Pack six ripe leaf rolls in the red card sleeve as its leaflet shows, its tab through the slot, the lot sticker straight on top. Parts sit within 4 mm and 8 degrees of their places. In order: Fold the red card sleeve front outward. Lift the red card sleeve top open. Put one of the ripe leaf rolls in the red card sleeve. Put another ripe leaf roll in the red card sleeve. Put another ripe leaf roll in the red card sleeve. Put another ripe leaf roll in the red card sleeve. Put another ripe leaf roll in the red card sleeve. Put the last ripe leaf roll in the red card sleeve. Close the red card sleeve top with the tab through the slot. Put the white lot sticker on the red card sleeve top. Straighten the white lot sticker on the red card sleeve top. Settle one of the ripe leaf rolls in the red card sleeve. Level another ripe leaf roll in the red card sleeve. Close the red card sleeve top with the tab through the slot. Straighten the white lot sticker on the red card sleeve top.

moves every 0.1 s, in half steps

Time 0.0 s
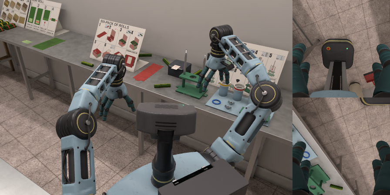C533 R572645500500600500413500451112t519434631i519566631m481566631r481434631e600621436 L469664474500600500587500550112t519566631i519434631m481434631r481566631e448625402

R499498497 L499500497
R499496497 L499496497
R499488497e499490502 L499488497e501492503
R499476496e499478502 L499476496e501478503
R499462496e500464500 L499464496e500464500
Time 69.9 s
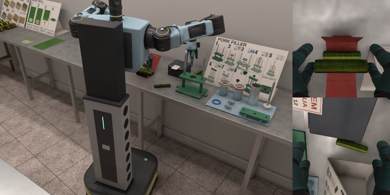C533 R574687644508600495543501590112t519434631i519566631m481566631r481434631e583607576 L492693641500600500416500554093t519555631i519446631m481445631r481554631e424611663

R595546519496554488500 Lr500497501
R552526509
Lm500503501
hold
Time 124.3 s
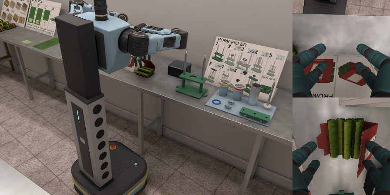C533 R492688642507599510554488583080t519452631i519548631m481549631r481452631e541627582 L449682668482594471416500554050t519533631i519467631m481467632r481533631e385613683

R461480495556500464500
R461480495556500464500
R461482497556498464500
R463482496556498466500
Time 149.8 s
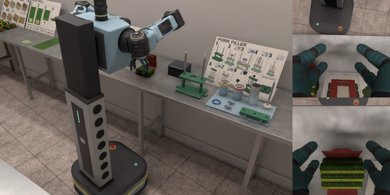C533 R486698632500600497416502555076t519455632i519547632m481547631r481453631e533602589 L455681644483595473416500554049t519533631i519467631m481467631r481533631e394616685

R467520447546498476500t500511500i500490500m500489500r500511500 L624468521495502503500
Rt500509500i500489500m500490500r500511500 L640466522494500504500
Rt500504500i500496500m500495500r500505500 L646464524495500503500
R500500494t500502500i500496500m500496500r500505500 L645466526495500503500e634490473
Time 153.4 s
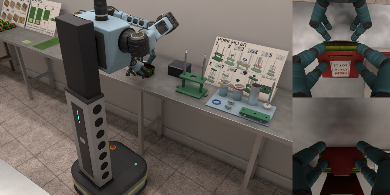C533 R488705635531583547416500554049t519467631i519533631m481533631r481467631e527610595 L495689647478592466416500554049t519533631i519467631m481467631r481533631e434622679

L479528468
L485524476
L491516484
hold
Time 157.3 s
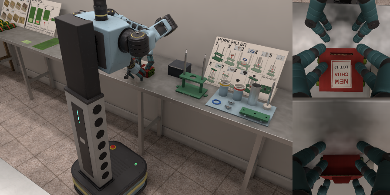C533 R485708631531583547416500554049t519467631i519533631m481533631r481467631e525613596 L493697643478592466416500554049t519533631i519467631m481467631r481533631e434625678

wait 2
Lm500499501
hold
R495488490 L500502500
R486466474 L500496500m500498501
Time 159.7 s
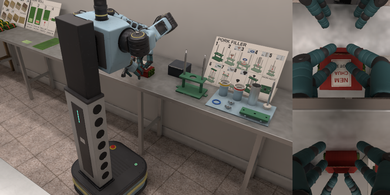C533 R482702626530583547416500554050t519467631i519533631m481533631r481467631e525610596 L493696644478591466416500554015t519516631i519485631m481484631r481516631e434625679

R548494482495454503500t500476501i500524500m500524500r500476500e553440455
R568490474491434501500t500470500i500531500m500531500r500469500e570422431
R573490470491428501500e572414417
R573488470489426501500t500489499e565418408
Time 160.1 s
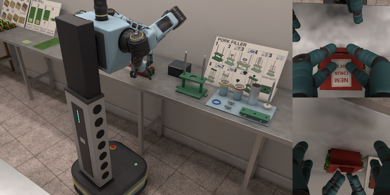C533 R492701623512585551402501522112t519436631i519564632m481563632r481436632e534600587 L493696644478591466416500554015t519516631i519485631m481484631r481516631e433625679

R573488472489428501500e564428399
R573488472489428501500e582466371
R573490472489428501500e594504348
R572490474490428499500e585526343
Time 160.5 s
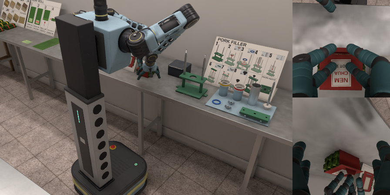C533 R503700618492588546402501481112t519434631i519566631m481566631r481434631e547593568 L493696644478591466416500554015t519516631i519485631m481484631r481516631e433625679

R570490475492428497500e563528359
R567490478492430497500e538522386
R563488481494432498500e523516413
R546490488496446499500e512512445
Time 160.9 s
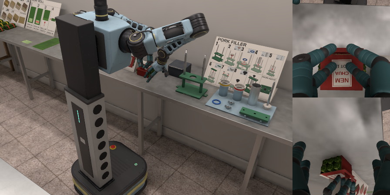C533 R515698614477590536416501446112t519434631i519566631m481566631r481434631e556597547 L493696643478591466416500554015t519516631i519485631m481484631r481516631e433625679

R525492494498466499500
R510496497
hold
hold
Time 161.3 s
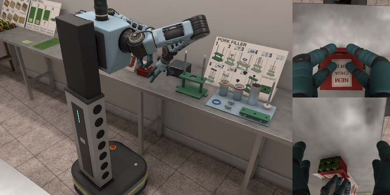C533 R517698614474590533422500437112t519434631i519566631m481566631r481434631e556598543 L493696643478591466416500554015t519516631i519485631m481484631r481516631e433625679

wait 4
R496500499
hold
R494500498
R496500499
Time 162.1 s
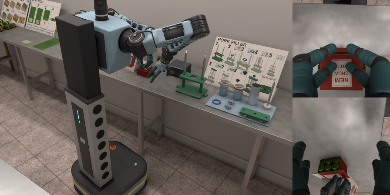C533 R517698614474591533422500437112t519434631i519566631m481566631r481434631e556598543 L493696643478591466416500554015t519516631i519485631m481484631r481516631e433625679

hold
hold
L498504499
L498508499
L498510499
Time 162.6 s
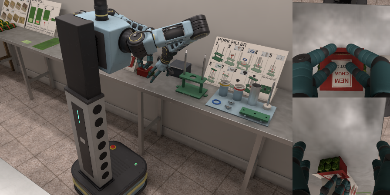C533 R517698614474591533422500437112t519434631i519566631m481566631r481434631e556598543 L494696643478591466416500554015t519516631i519485631m481484631r481516631e434625678

hold
L496504499
hold
L496498499
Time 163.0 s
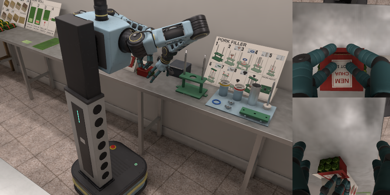C533 R517698614474591533422500437112t519434631i519566631m481566631r481434631e556598543 L494696643478592466416500554015t519516631i519485631m481485631r481516631e434625678

L499494502
L506492513m500499500
L514492526
L515496524
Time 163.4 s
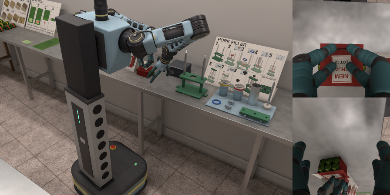C533 R517698614474591533422500437112t519434631i519566631m481566631r481434631e556598543 L495695646478591466416500554015t519516631i519485631m481484631r481516631e434625678

L509500516
L503506505
L497510501
hold
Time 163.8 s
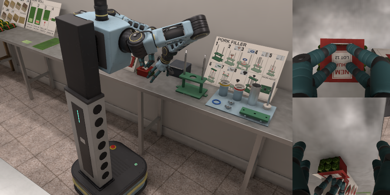C533 R517698614474591533422500437112t519434631i519566631m481566631r481434631e556598543 L496696647478591466416500554015t519516631i519485631m481484631r481516631e435626678

hold
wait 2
L498500499
L498494499m500501501
hold
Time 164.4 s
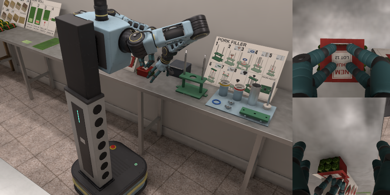C533 R517698614474591533422500437112t519434631i519566631m481566631r481434631e556598543 L496696647478591466416500554015t519516631i519485631m481484631r481516631e435626678

hold
hold
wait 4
L497498501
L496498501
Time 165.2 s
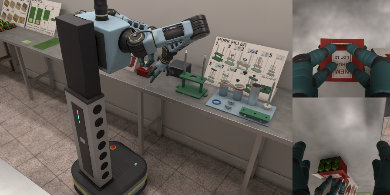C533 R517698614474591533422500437112t519434631i519566631m481566631r481434631e556598543 L496696647478591466416500554015t519516631i519485631m481484632r481516631e435626678

hold
hold
hold
L498506499
L498510499
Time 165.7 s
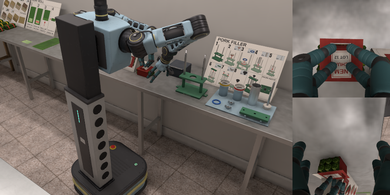C533 R517698614474591533422500437112t519434631i519566631m481566631r481434631e556598543 L496696647478591466416500554015t519516631i519485631m481484632r481516631e435626678

L498510499
Lm500499500
L496506499
hold
L495506496m500498500
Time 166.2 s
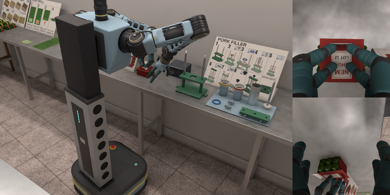C533 R517698614474591533422500437112t519434631i519566631m481566631r481434631e556598543 L496696647478592466416500554015t519516631i519485631m481485631r481516631e435626678

hold
hold
L495504496
L495498496
L495494496m500498501
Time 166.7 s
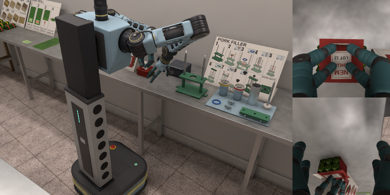C533 R517698614474591533422500437112t519434631i519566631m481566631r481434631e556598543 L495696647478592467416499554015t519516631i519485631m481484630r481516631e434626678

L497492497r500501501
Lm500499501
Lm500501500
hold
hold
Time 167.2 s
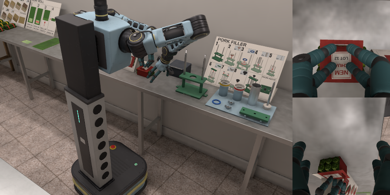C533 R517698614474591533422500437112t519434631i519566631m481566631r481434631e556598543 L495696647478591466416500554015t519516631i519485631m481483631r481517631e434626678

L497480497e504482501
L497460497503502499500t500506500i500494500m500495500r500505500e499476504
L498438489511500493500t500518500i500482500m500483500r500517500e493460508
L498426482519500487500t500529500i500471500m500471500r500528500e490452509
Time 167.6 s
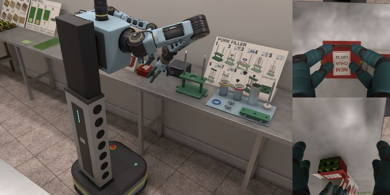C533 R517698614474591533422500437112t519434631i519566631m481566631r481434631e556598543 L495689646480593469416499554037t519528631i519474632m481474632r481526632e434622679

L498420474525500483500t500530500i500469500m500469500r500531500
L496420473527500484500r500522499
L497442478519500487500m500488499
L498468489511500493500i500495499r500505499
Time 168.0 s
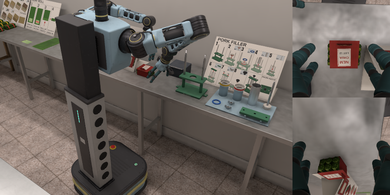C533 R517698613474591533422500437112t519434631i519566631m481566631r481434631e556598543 L495678642488598482416500554088t519552631i519449632m481448631r481551631e432614680

hold
hold
L498498499
hold
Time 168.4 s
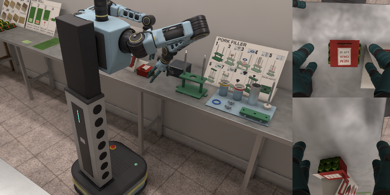C533 R517698614474591533422500437112t519434631i519566631m481566631r481434631e556598543 L496677642488598483416500554089t519553631i519447631m481447631r481553631e431613680

hold
hold
hold
hold
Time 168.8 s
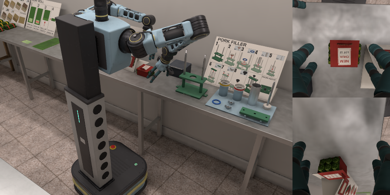C533 R517698614474591533422500437112t519434631i519566631m481566631r481434631e556598543 L496677642488598483416500554089t519553631i519447631m481447631r481553631e431613680

hold
hold
hold
hold
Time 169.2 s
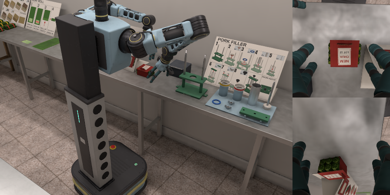C533 R517698614474591533422500437112t519434631i519566631m481566631r481434631e556598543 L496677642488598483416500554089t519553631i519447631m481447631r481553631e431613680

done
